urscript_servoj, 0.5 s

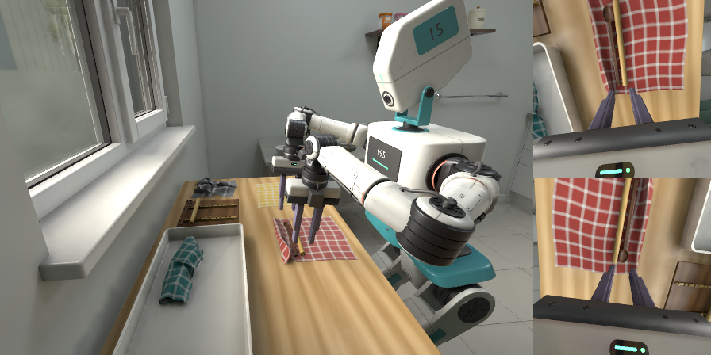R joints 105 29 -92 109 -81 85 -12, 424 -61 61, 11 8 -99, 99 2 11, 33. L joints 94 45 -78 117 -85 95 -17, 414 149 67, 12 -9 -99, -99 -1 -11, 33. Torso joints 212. Base. Camera 561 803 485, -7 -94 -34, -100 8 -1
servoj([1.8301, 0.5055, -1.6043, 1.8949, -1.4212, 1.4827, -0.2051]) # right
rq_move(190) # right
servoj([1.6460, 0.7878, -1.3648, 2.0470, -1.4877, 1.6568, -0.2928]) # left
rq_move(189) # left
set_torso([0.212])
set_base([0.000, 0.000, 0.0000])

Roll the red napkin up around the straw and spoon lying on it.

servoj([1.7806, 0.4397, -1.6443, 1.6543, -1.3719, 1.4859, -0.3821]) # right
servoj([1.6145, 0.7117, -1.3863, 1.8321, -1.4704, 1.6744, -0.4257]) # left
rq_move(195) # left
set_base([0.000, 0.000, 0.0002])
